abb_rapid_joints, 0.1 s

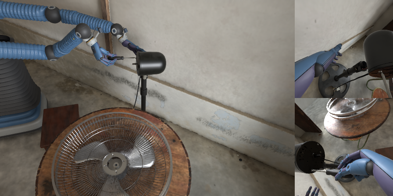R joints 76 -23 36 102 -51 -94 89, 911 -406 843, 83 13 -55, -27 -77 -58, 16, tips 14 27 144, 23 56 142, 7 62 143, -9 36 58. L joints 106 -14 -92 24 108 -41 71, 1046 -358 763, -11 -86 -49, -88 -15 45, 5, tips 62 -120 84, 26 -137 132, -5 -143 138, -21 -132 135. Torso joints 125. Camera 765 -1476 1616, 23 65 -73, 96 -29 5
T_ROB_R: MoveAbsJ [75.9,-23.2,36.0,102.0,-50.8,-93.9,89.4], vmax, fine, tool0;
T_ROB_R: g_MoveTo 16.4;
T_ROB_R: Set_thumb [14.2,27.3,144.4];
T_ROB_R: Set_index [23.1,55.6,142.0];
T_ROB_R: Set_middle [7.0,61.7,142.8];
T_ROB_R: Set_ring [-8.9,36.0,57.8];
T_ROB_L: MoveAbsJ [105.8,-14.2,-92.2,23.7,108.5,-41.4,71.1], vmax, fine, tool0;
T_ROB_L: g_MoveTo 4.9;
T_ROB_L: Set_thumb [61.9,-120.0,83.7];
T_ROB_L: Set_index [26.4,-136.5,132.4];
T_ROB_L: Set_middle [-5.3,-143.3,138.0];
T_ROB_L: Set_ring [-20.6,-132.2,135.2];
Set_torso [125.1];

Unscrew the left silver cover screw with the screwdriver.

T_ROB_R: MoveAbsJ [72.6,-22.7,31.3,102.1,-54.3,-89.3,87.6], vmax, fine, tool0;
T_ROB_R: g_MoveTo 1.8;
T_ROB_R: Set_thumb [17.8,52.3,142.4];
T_ROB_R: Set_index [22.4,47.9,139.2];
T_ROB_R: Set_middle [6.0,44.2,134.7];
T_ROB_R: Set_ring [-8.9,36.1,57.8];
T_ROB_L: MoveAbsJ [105.8,-14.2,-92.2,23.6,108.5,-41.4,71.1], vmax, fine, tool0;
T_ROB_L: g_MoveTo 5.1;
T_ROB_L: Set_thumb [61.5,-120.8,83.5];
T_ROB_L: Set_middle [-4.9,-142.9,138.5];
T_ROB_L: Set_ring [-20.8,-132.8,135.5];
